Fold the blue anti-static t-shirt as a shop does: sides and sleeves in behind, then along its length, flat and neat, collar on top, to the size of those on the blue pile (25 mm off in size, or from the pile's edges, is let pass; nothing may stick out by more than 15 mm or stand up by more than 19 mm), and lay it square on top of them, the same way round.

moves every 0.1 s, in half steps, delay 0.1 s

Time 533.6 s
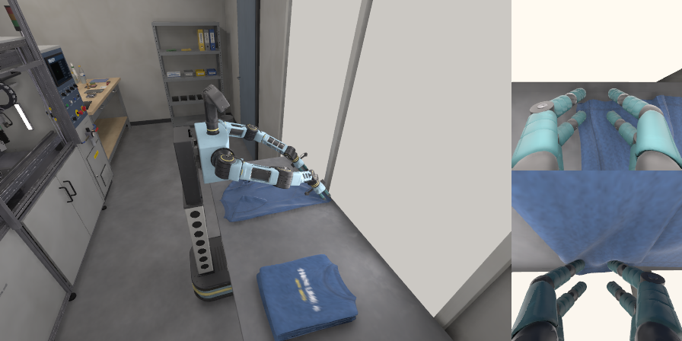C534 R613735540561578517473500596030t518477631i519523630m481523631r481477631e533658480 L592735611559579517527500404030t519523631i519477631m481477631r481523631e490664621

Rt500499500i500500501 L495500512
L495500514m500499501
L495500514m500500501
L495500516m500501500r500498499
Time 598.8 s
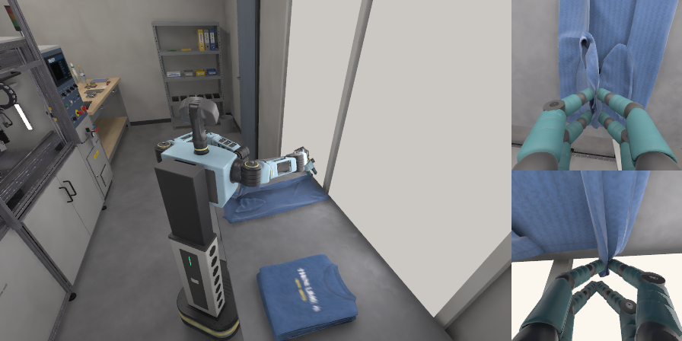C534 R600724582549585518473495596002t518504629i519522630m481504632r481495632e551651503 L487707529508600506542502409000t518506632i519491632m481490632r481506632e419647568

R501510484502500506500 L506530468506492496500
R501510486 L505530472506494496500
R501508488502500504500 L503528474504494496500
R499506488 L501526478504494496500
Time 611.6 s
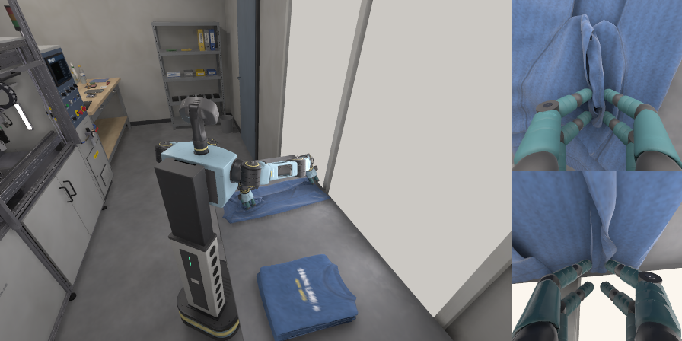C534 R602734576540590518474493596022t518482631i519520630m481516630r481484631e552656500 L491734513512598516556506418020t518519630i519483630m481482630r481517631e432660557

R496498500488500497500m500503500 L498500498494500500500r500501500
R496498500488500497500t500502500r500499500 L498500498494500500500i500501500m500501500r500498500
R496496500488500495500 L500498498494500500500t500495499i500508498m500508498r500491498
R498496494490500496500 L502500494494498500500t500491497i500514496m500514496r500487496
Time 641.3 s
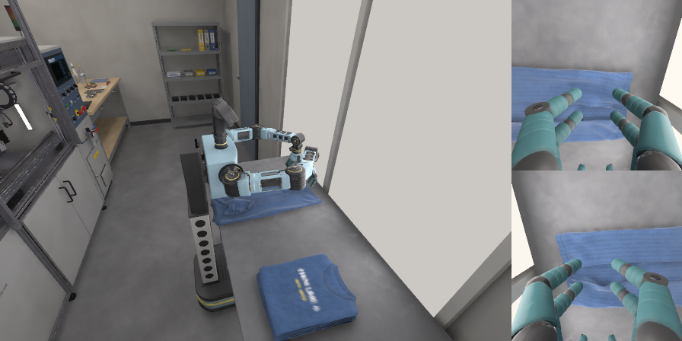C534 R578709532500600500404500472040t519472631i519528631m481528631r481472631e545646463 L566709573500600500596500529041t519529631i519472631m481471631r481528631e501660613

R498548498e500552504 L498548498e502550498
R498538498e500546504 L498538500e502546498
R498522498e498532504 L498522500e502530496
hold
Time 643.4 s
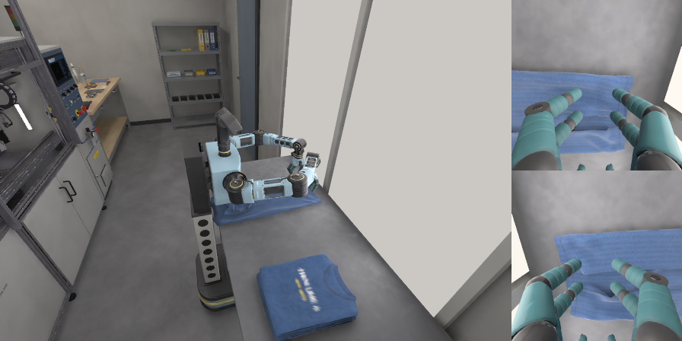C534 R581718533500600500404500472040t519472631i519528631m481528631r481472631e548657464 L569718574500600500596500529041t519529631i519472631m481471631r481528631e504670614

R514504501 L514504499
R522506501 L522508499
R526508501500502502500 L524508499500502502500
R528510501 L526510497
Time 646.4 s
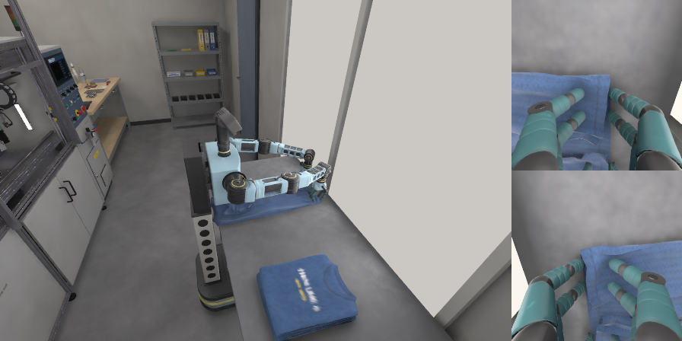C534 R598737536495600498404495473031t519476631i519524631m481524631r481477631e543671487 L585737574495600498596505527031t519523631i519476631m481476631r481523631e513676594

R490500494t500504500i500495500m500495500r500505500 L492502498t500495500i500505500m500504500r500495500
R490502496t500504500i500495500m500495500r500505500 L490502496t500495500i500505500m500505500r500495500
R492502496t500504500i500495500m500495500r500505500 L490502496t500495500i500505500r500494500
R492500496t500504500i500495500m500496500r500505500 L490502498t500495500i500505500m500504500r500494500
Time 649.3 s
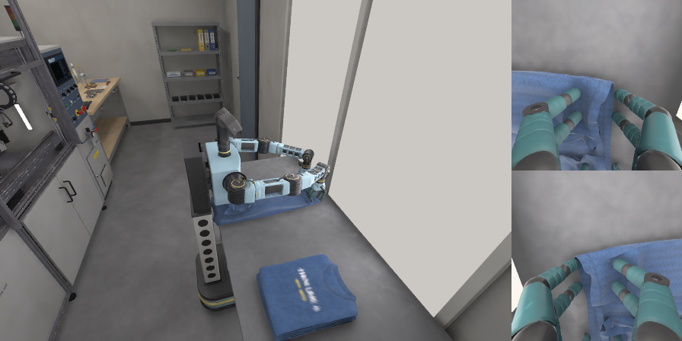C534 R596737535495600498404495473051t518466631i519533631m481533631r481468631e545670482 L583737574495600498596505527051t518534631i519467631m481467631r481533630e512677597

R504498502t500501500i500497500m500499500r500501500 L504498500t500498501i500503501m500502501
R504498500i500493501m500493501 L504498500i500507501m500507501r500499500
R502498500i500493501m500492501 L504498500m500508501r500499500
R502498500 L504498502
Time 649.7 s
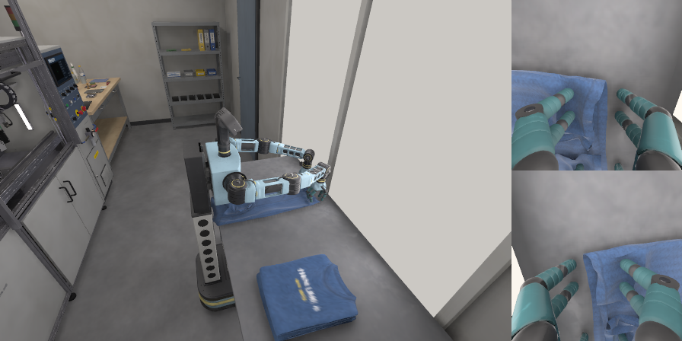C534 R598737535495600498404495473057t518465631i519538630m481540630r481465631e544670484 L584737574495600498596505527056t518535632i519462631m481461631r481535631e513676595

R504498500 L504498502i500502500
R504498500m500498500 L504496502
R500494500 L502494500
R498490498 L498490500
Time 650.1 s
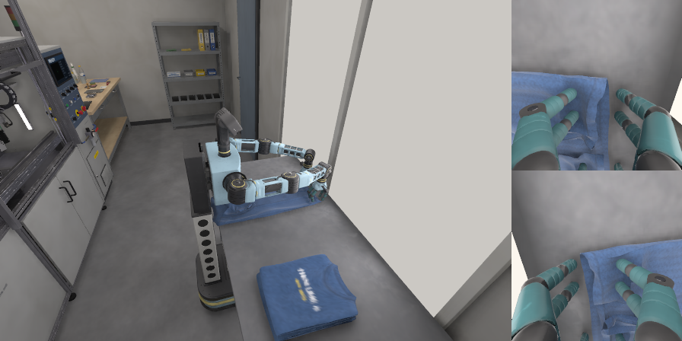C534 R599737536495600498404495473052t518466631i519534631m481535631r481466631e543671488 L585737574495600498596505527053t518534632i519465631m481466631r481535631e514676593

R496488498 L496488500
R494488496 L494486500
R492490496 L494490498
R492492496 L492492496
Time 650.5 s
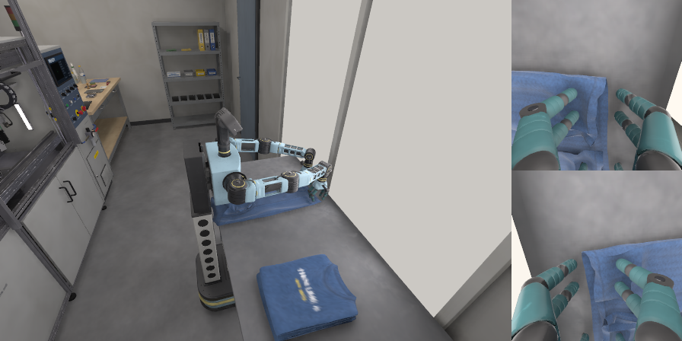C534 R599736536495600498404495473052t518466631i519534631m481534631r481466631e543670488 L586735574495600498596505527052t518534632i519465631m481466631r481534631e514675594

R490494496 L488496497500500502500
R488498497500500502500 L486498497
R490500496 L488502497
R492504496 L494504498
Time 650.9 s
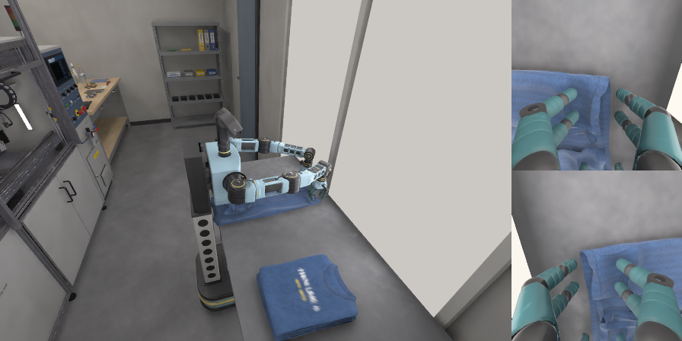C534 R598735535495600498404495473052t518466631i519534631m481534631r481466631e544669485 L584735574495600499596506527052t518534632i519465631m481466631r481534631e513675595

R496508496500500502500 L496508500
R496510496 L498510500500500502500
R496512498 L496512500
R496510498 L496510498
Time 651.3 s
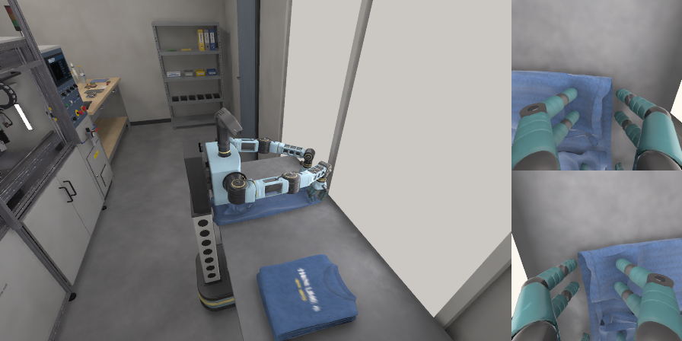C534 R598736535494600498404493473052t518466631i519534631m481534631r481466631e544670486 L584736574494600498596506527052t518534632i519465631m481466631r481534631e513676595

R496506498 L496506498
hold
hold
Lt500500499
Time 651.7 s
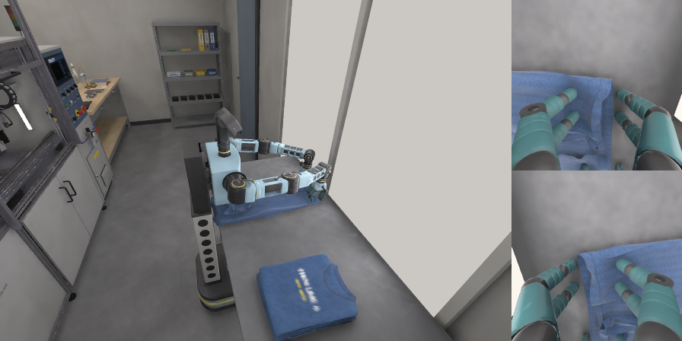C534 R598737535494600498404493473052t518466631i519534631m481534631r481466631e543671487 L584737574494600499596507527052t518534632i519466631m481466631r481534631e513676594

hold
R494500496t500505500i500495500m500495500r500505500 Lt500495500i500505500m500505500r500495500
R492500496500500502500 L494500498498500502500
R490500496500500504500t500505500i500495500r500505500 L490500496t500495500i500505500m500505500r500495500
R488500497498500504500t500505500i500495500m500495500r500505500 L490500496498500504500t500495500i500505500m500506500r500495500
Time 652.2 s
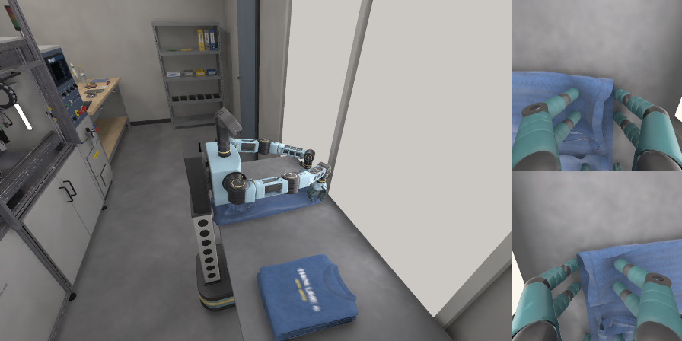C534 R598737535493600498404493473045t518469631i519531631m481531631r481469631e543671486 L584737574493600498596507527045t518530631i519469631m481469631r481531631e513676594

R488500497498500504500t500505500i500495500r500505500 L490500498t500495500i500505500m500506500r500495500
R488500495498500504500t500505500i500495500m500496500r500505500 L490500498498500504500t500495500i500505500m500506500r500495500
R488500495500500504500t500505500i500495500m500495500r500505500 L490502496500500504500t500495500i500505500m500506500r500495500
R488500495500500504500t500505500i500495500r500505500 L490502496500500504500t500495500i500505500m500506500r500495500
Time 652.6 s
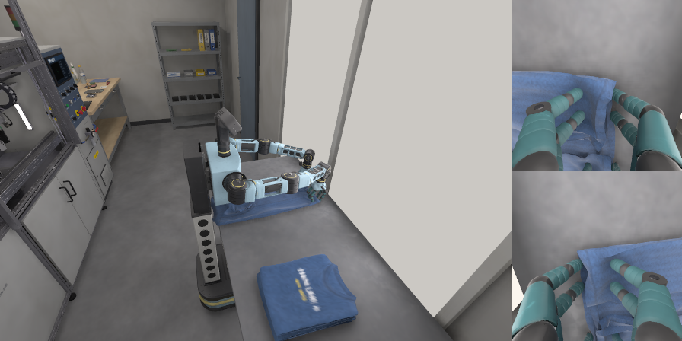C534 R596737535491600497404491473035t518475631i519526631m481527631r481474631e543671487 L582737574491600497596509527034t518524631i519474631m481475631r481527631e513676595

R488500495498500506500t500505500i500495500m500496500r500505500 L490502496500500504500t500495500i500505500m500506500r500495500
Rt500505500i500495500m500496500r500505500 L490502498498500506500t500495500i500505500m500506500r500495500
R490500496498500504500t500505500i500495500m500496500r500505500 L490502498t500495500i500505500m500506500r500495500
R488502497498500504500t500505500i500495500m500496500r500504500 L490502498498500506500t500495500i500505500m500506500r500495500
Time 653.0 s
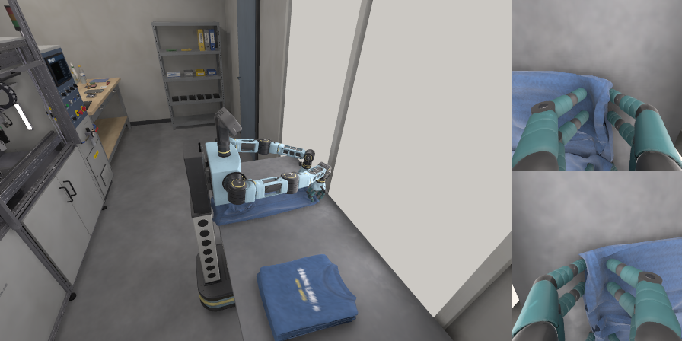C534 R595737535488599496404488473023t518481631i519520631m481522631r481480631e543672487 L581737573488599497596512527022t518518631i519479631m481482632r481522631e513676594

R488500495t500505500i500495500m500496500r500504500 L490502496t500495500i500505500m500506499r500495500
R490500494500500504500t500505500i500495500m500496500r500504500 L490502496500500504500t500495500i500505500m500507499r500496500
R490500494500500504500t500505500i500495500m500496500r500504500 L490502498500500504500t500495500i500506500m500506499r500496500
R490500496498500504500t500505500i500494500m500496500r500504500 L490502498498500504500t500494500i500506500m500506500r500496500
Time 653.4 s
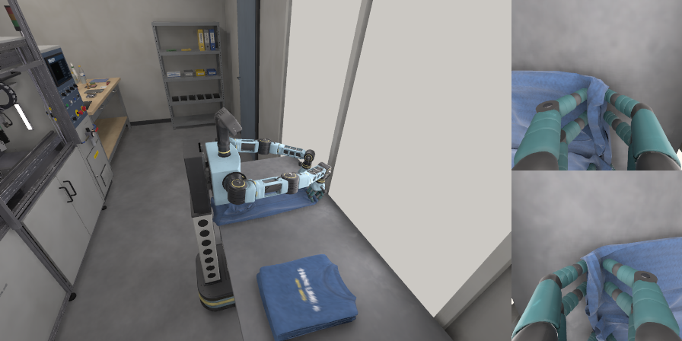C534 R594737534486599496405485473012t518487631i519516631m481517631r481484631e543672487 L580737573486599496595514527012t518512631i519484631m481488631r481517631e513676594

R490500496498500504500t500505500i500494500m500496501r500504501 L490502498498500504500t500494500i500506500m500505500r500496500
R490502496498500504500t500506499i500494499m500496500r500504500 L490502498498500504500t500494499i500507499m500505500r500495500
Rt500506499i500493499m500501500r500505500 L492502498500500504500t500497499i500508499m500506499r500495500
R494502496500500502500t500506500i500497499r500506500 Lt500498499i500503499m500506500r500495500
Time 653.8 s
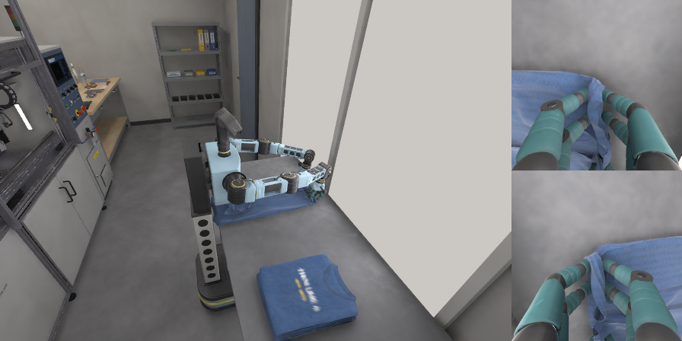C534 R593737534483599495405483474006t518491631i519513632m481514631r481488631e543672489 L579737572484599495595517527006t518509632i519487632m481492632r481514631e513677594

Rt500501500 L496502500500500502500m500507499r500494500
Rr500506500 Lm500505499r500494499
Rr500507500 L496504500t500495498i500507497m500507497r500494498
Rr500507499 Lt500485492i500524488m500524486r500478488
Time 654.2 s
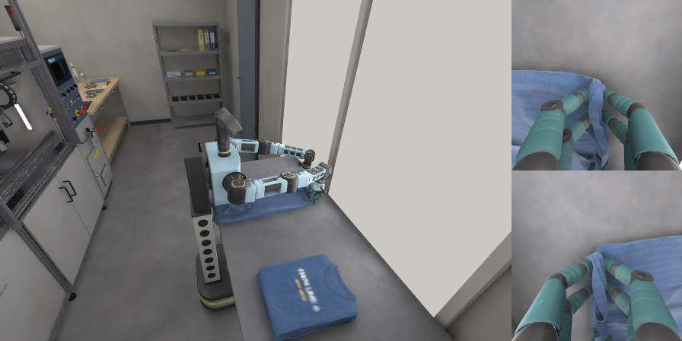C534 R592737534483598495405482474006t518492632i519514632m481516631r481493632e542672489 L579737572483598495595518527006t518509632i519487632m481493633r481513632e514676593

Rt500505498i500492497m500495498r500506497 Lt500475485i500537476m500536473r500465476
Rt500516492i500476488m500477490r500521487 Lt500472481i500542468m500542465r500459469
Rt500525485i500463476m500464479r500533475
Rt500528481i500458468m500460472r500537467 Li500541469
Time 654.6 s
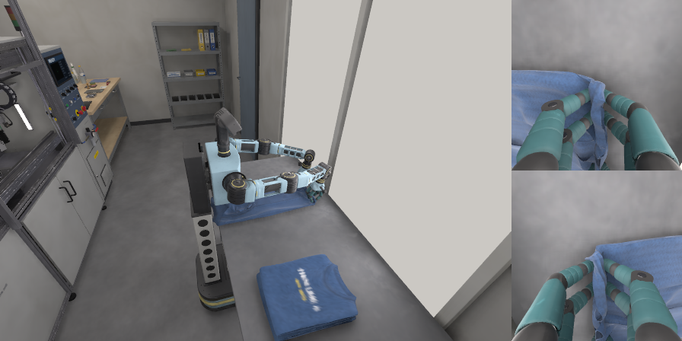C534 R592737534483598495405482474003t518493631i519513632m481515631r481497631e542672489 L578737572483598495595518527001t518507631i519490631m481494632r481511631e514676593

R496502498500500500500i500458469m500461473
Rr500537468
hold
R498502498
hold
R498500498 L498502500
R496492498 L496494500500500498500
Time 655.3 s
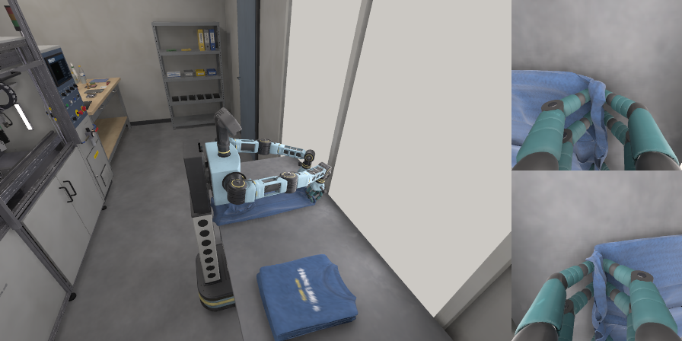C534 R592737534482598495405482474002t518494631i519512631m481514630r481497631e542672490 L578737572482598495595518527001t518507631i519490631m481494632r481511631e514676593

R496482496502500496500 L496484500502500496500
R492474496 L494474498
R490466494502500494500 L492466498502500494500
R488460495502500494500 L490460496502500494500
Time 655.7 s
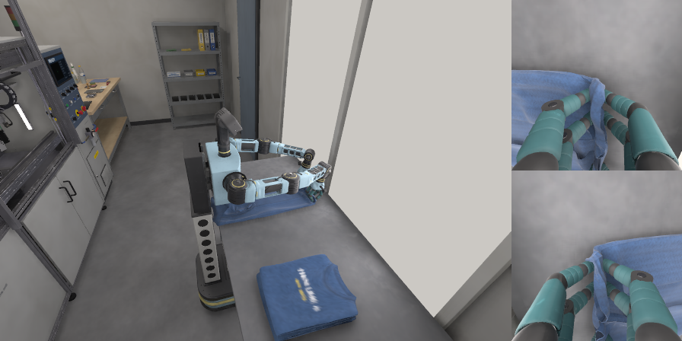C534 R592735534484599495405483474002t518494631i519512631m481514630r481497631e544671485 L578735572484599496595517527001t518507631i519490631m481494632r481511631e513676595

R488456495502500494500e513468469 L490456498502500494500
R486454495502500494500 L488454499502500494500
R486452495502500494500 L488454497502500494500
R484450495502500494500 L486452497502500494500
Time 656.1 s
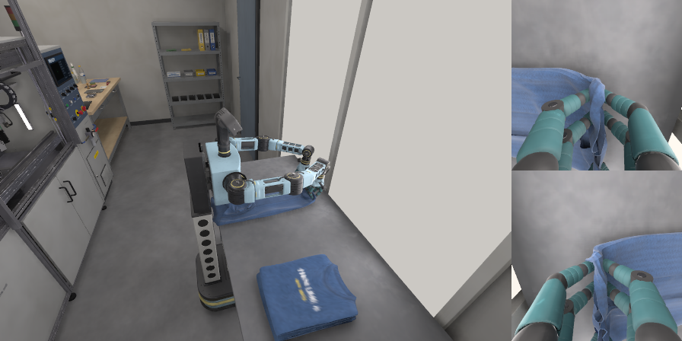C534 R591728533488599496404487474001t518494631i519511631m481514630r481497631e547665478 L577728572488599497596513527001t518507631i519490631m481494632r481511631e512673600

R482448493502500496500 L484448495502500494500
R480446493502500496500 L480446495502500494500
R480446493502500494500 L480446493502500494500
R478446491504500494500 L478446493502500494500
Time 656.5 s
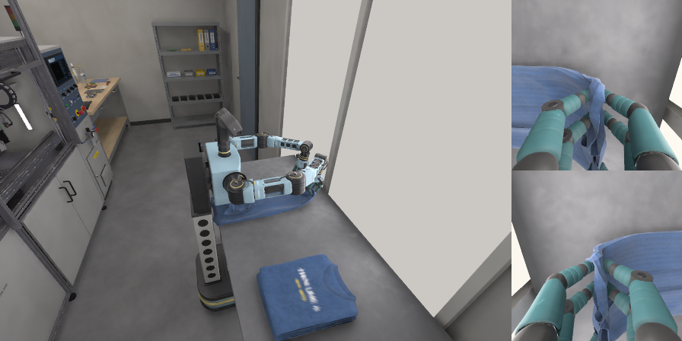C534 R588719532491600497404491473001t518494631i519511631m481514630r481497631e548660472 L575719571492600498596508527001t518507631i519490631m481494632r481511631e510670605

R476446491504500494500 L476448493502500494500
R474448491502500494500 L474448491502500494500
R472450491502500494500 L474450491502500494500
R469452489502500494500 L472450491502500494500
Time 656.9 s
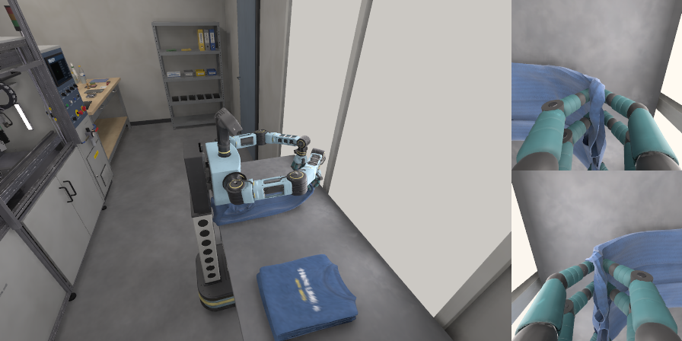C534 R584710531496600499404496473001t518494631i519511631m481514630r481497631e548655465 L571710570496600499596504527001t518507631i519490631m481494632r481511631e508667609

R469452489502500494500e497472476 L470452491502500494500
R467454490502500494500e495470476 L467454490502500494500
R467456490502500494500 L468456492502500494500e485468519
R465460490502500494500 L465460490502500494500
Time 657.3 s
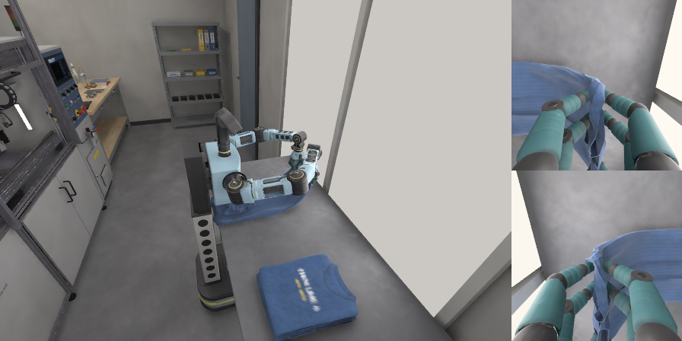C534 R580702530500600500404500474001t518494631i519511631m481514630r481497631e547650460 L567702569501600500596499527001t518507631i519490631m481494632r481511631e506664612

R465462490502500494500 L466462492502500494500
R463464490502498494500 L465464490e487476515
R465466490502498494500 L466468492502500496500e485468515
R467470490 L467470490502500496500e487472513
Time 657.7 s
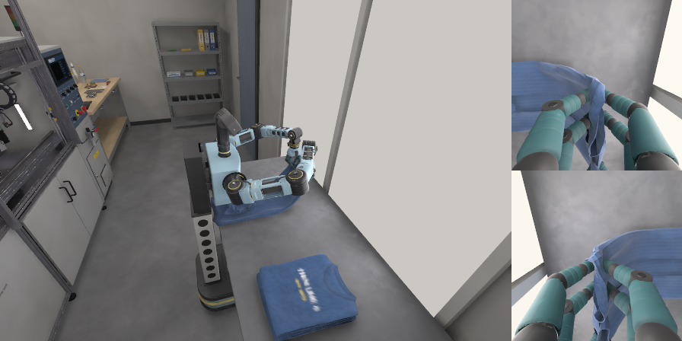C534 R574695528504600501404505473001t518494631i519511631m481514630r481497631e546647455 L561695567505600501596495527001t518507631i519490631m481494632r481511631e503659616

R469474489500500496500 L470474491502500496500e489482511
R472476491500500496500 L472476491500500496500e490486508
R476480493 L476480493500500496500
R482486495502500498500 L482486495m500540466
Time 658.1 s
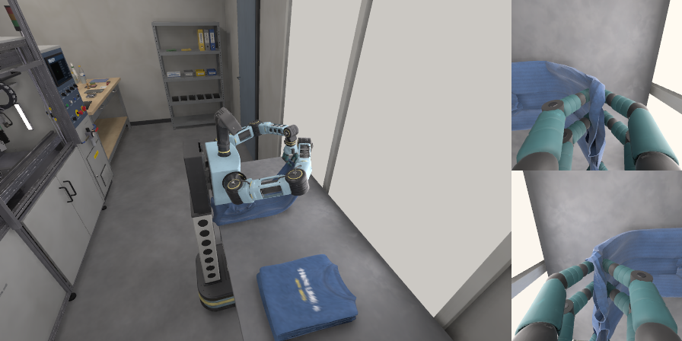C534 R569690527507600502404508473001t518494631i519511631m481514630r481497631e545644452 L556690566508600502596492527001t518507631i519490631m481495632r481511631e501654618

hold
hold
Ri500460470
hold
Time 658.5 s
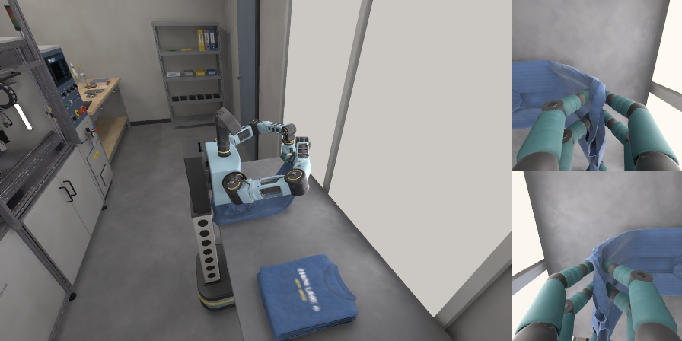C534 R567689526508600503404509473001t518494631i519511631m481514630r481497631e544643451 L554689565509600502596491527001t518507631i519490631m481495632r481511631e500653619

hold
hold
hold
L496498500
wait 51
R492492496500500496500 L492494498502500498500
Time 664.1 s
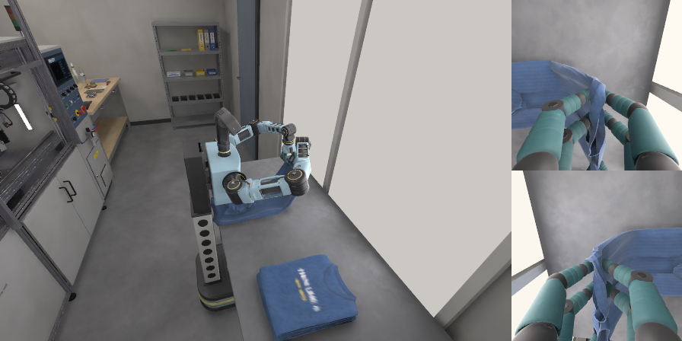C534 R567689526508600503404509473001t518494631i519511631m481514630r481497631e544643451 L554689565509600502596491527001t518507631i519490631m481494632r481511631e500653619

R484486495 L484488495502500496500
R476480491502500494500 L476480493502500494500e490482506
R471476489502500492500 L471476489502500492500e486470507
R469474489502500492500 L469474489504500492500e484468507
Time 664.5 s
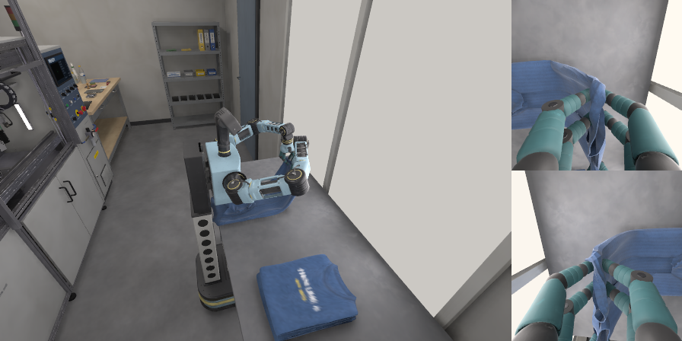C534 R564687525511599503404511473001t518493631i519511631m481514630r481497631e544642449 L551687564511599503596489527001t518507631i519490631m481495632r481511631e499652620

R469474489502500492500 L469474489504500492500
R474476491502500492500 L474476491502500494500
R478480491502500494500 L478480493502500494500
R484488495
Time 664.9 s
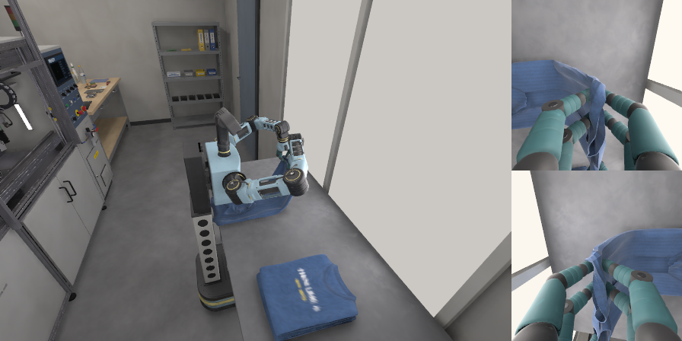C534 R560682524516599504405517473001t518493631i519511631m481514630r481497631e542640447 L547682563516599504595483526001t518507631i519490631m481495632r481511631e496648621

L492492498
hold
hold
hold
hold
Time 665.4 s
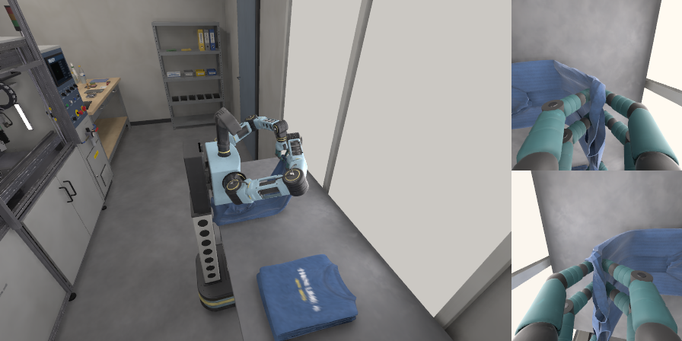C534 R558681523517599504405517473001t518493631i519511631m481514630r481497631e542639446 L546681562517598505595482526001t518507631i519490631m481495632r481511631e496647621

B498500500
B490500500
B479500500
L490496496 B467499500
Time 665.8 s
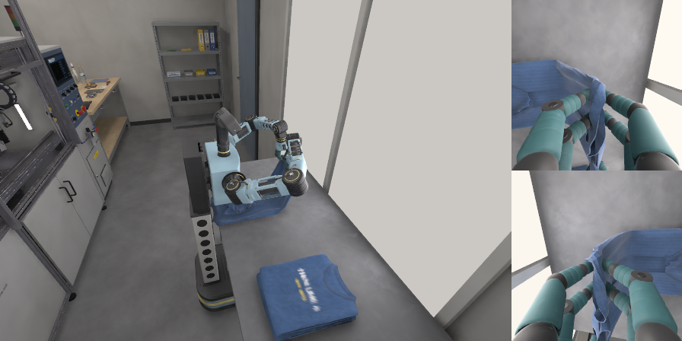C534 R557682523516599504405517473001t518493631i519511631m481514630r481497631e540639445 L544682562516599505595483526001t518507631i519490631m481495632r481511631e494647621

B457499499
B448499499
B442500499
B438499500
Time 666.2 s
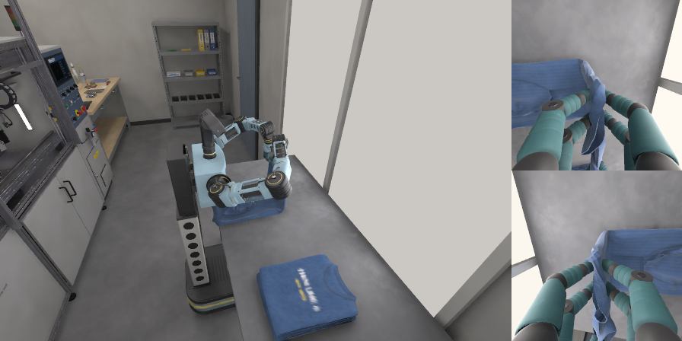C534 R536681516517599504405517474001t518493631i519511631m481514630r481497631e523639440 L524681556517598505595482526001t518508631i519490631m481495632r481511631e477647616

B435499500
B435499499
B437499499
B442499500
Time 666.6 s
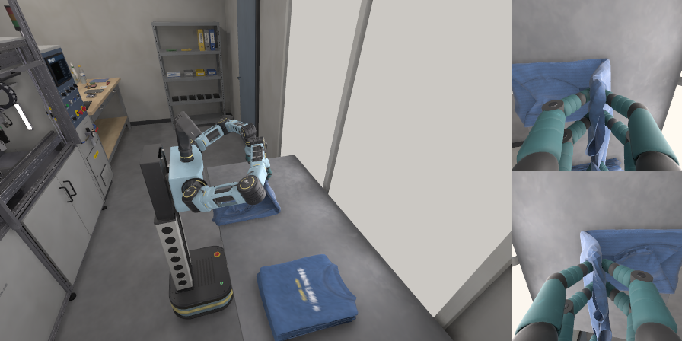C534 R509681508517599504405517474001t518493631i519511631m481514630r481496631e496639432 L497681548517598505595482526001t518508631i519490631m481495632r481511631e450647608

B449500500
B457500499
B467500499
B478499500
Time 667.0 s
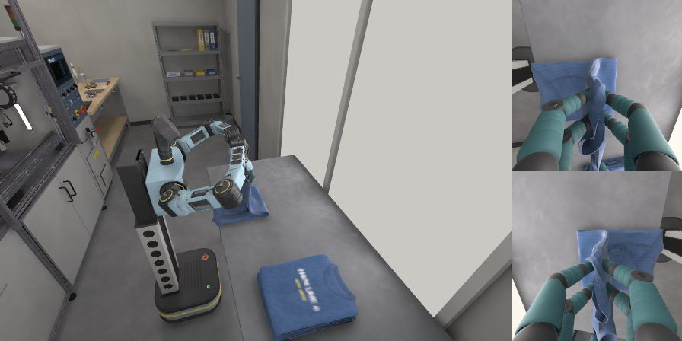C534 R489681503517599504405517474001t518493631i519511631m481514630r481496631e474639426 L476681542517598505595482526001t518508631i519490631m481495632r481511631e429647601

B490500500
hold
hold
hold
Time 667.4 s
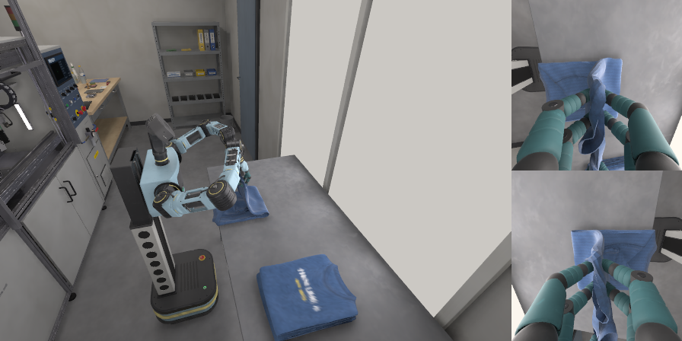C534 R486681501516599504405517474001t518493631i519511631m481514630r481496631e469639424 L473681541517598505595482526001t518508631i519490631m481495632r481511631e423647600

hold
hold
hold
hold
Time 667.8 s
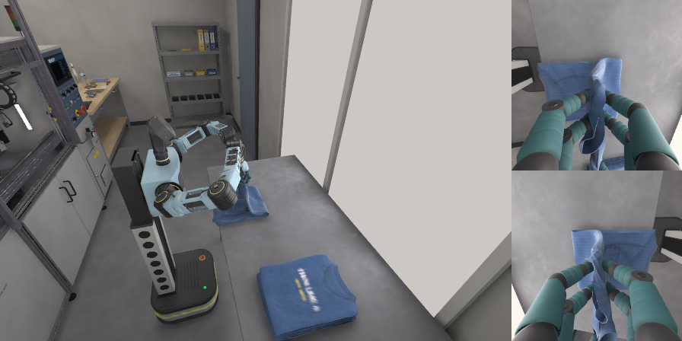C534 R485681501517599504405517474001t518493631i519511631m481514630r481496631e469639424 L473681541517598505595482526001t518508631i519490631m481495632r481511631e423647600

hold
hold
hold
hold
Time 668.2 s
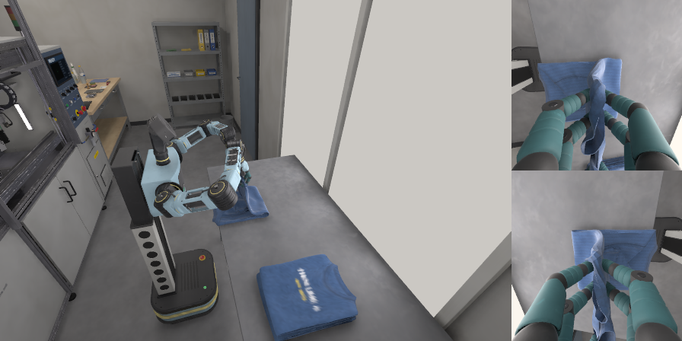C534 R486681502516599504405517474001t518493631i519511631m481514630r481496631e469639424 L473681541517598505595482526001t518508631i519490631m481495632r481511631e423647600

hold
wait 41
R502498500 L502498500
R508498502 L508498502
R514498503500500498500 L514498503500500498500
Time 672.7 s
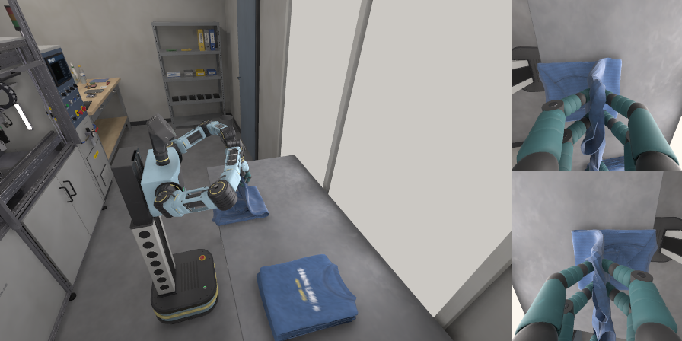C534 R486681502516599504405517474001t518493631i519511631m481514630r481496631e469639424 L473681541517598505595482526001t518508631i519490631m481495632r481511631e423647600

R518498505 L518500505
R520498505502500496500 L522498505
R522498505 L522498505502500496500
R522498505502500496500 L522498505
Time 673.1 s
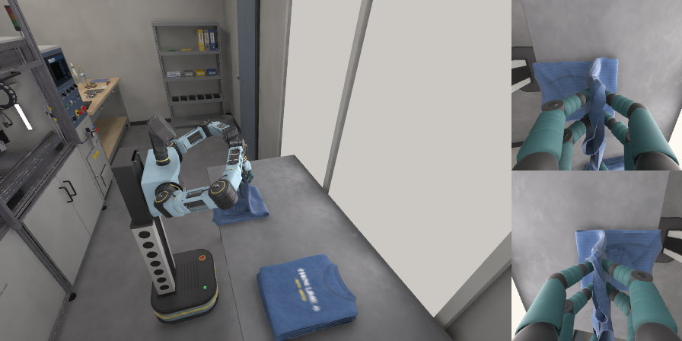C534 R489681503518598505405518474001t518493631i519511631m481514630r481496631e469640425 L477681542518598505595482526001t518508631i519490631m481495632r481511631e424647599

R522498505 L522498505
R522498505 L522498505
R522498505502500496500 L520498505500498496500
R518498503 L518498505
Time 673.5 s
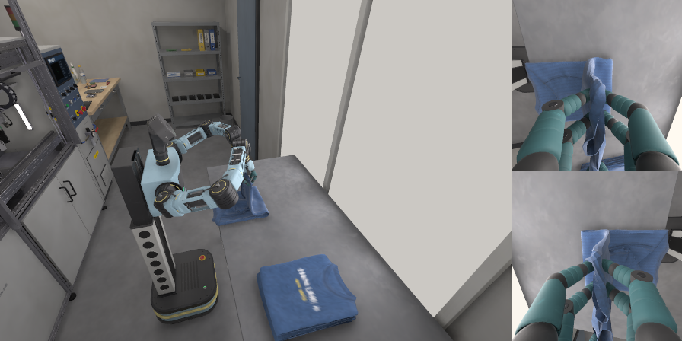C534 R494681504519598505405519474001t518493631i519511631m481514630r481496631e470640427 L481681543519598505595481526001t518508631i519490631m481495632r481511631e425647598

R514498503 L514498503
L508498502
hold
hold
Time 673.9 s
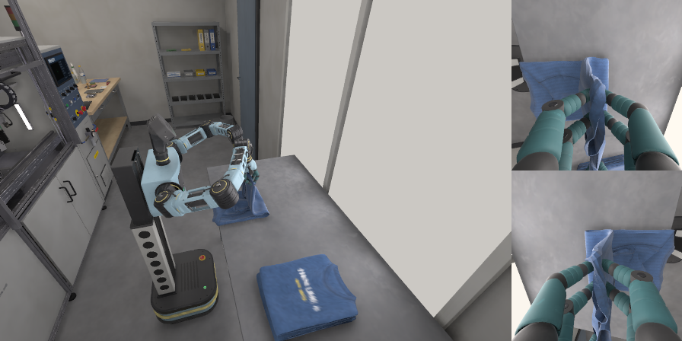C534 R497681504520598506406520474001t518493631i519511631m481514630r481496631e470640427 L484681543520598505594479526001t518508631i519490631m481495632r481511631e426647597

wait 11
R504492500500498498500 L504492502
R510484502 L510484504502500498500
R516478503502500496500 L516478503502500496500
R520476505 L520476505
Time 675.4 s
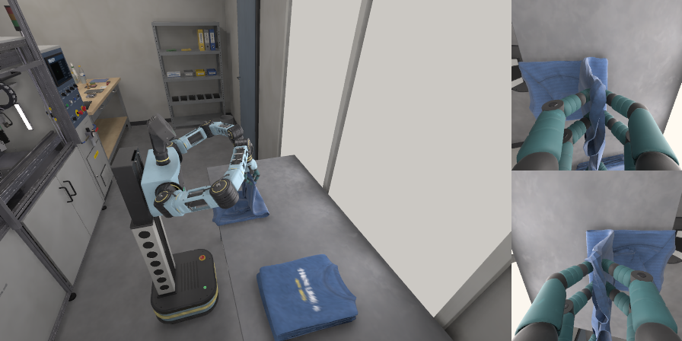C534 R497680504520598506406521473001t518493631i519511631m481514630r481496631e470640428 L485680544520598505594479526001t518508631i519490631m481495632r481511631e426647597

R522476507502500496500 L522476507502500496500
R524476507502500496500 L524476507502500496500
R528478509502500494500 L526478509502500494500
R530480509502500494500e499490518 L530480509502500494500
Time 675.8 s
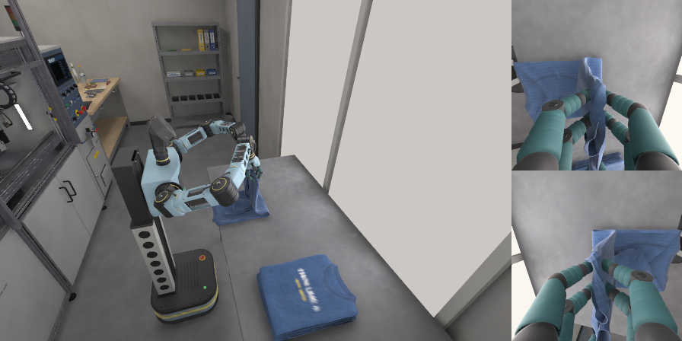C534 R502676506522597506406523474001t518493631i519511631m481514630r481496631e470639430 L489676545522597506594477526001t518508631i519490631m481495632r481511631e427645595

R532484508502500494500e499490520 L532484508502500494500
R535488510502500494500 L537488510502500494500
R541492510502500492500 L541492512502500492500
R545494512502500492500 L543494512502500492500
